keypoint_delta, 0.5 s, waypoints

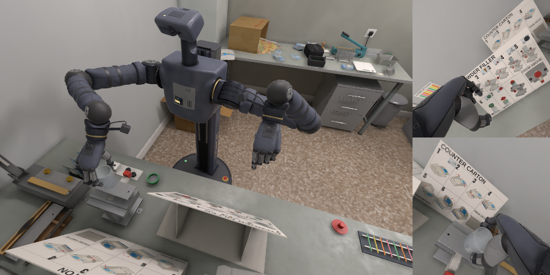R -353 567 371, 0 100 1, -30 1 -95, 50, tips 15 14 124, 24 79 126, 6 79 125, -10 42 56, -22 42 51. L 165 500 388, -1 100 0, 32 0 95, 29, tips 15 -17 124, 15 -77 125, 6 -43 74, -10 -41 66, -22 -39 59. Base. Camera 811, 0 72 70, 100 0 0

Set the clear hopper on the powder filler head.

R501508501495501485503500513t501520497i499489499m500490498r500500500l500500500 L501500500501500505498500497t500500500i500500500m500500500r500500500l501500500
